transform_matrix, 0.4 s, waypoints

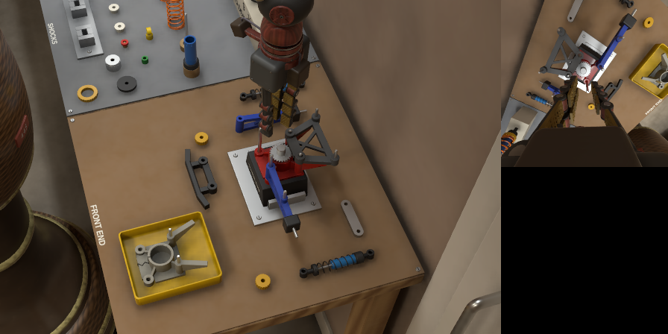R 674 4 165, -1 0 -100, -49 -87 0, 26. Camera 738 -822 1191, -7 57 -82, 99 15 2
matrix: 0.870 -0.493 -0.010 0.674 -0.493 -0.870 0.003 0.004 -0.010 0.003 -1.000 0.165; gripper: 0.026

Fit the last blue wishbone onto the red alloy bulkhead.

matrix: 0.995 0.090 -0.029 0.655 0.090 -0.996 -0.003 0.077 -0.029 0.000 -1.000 0.144
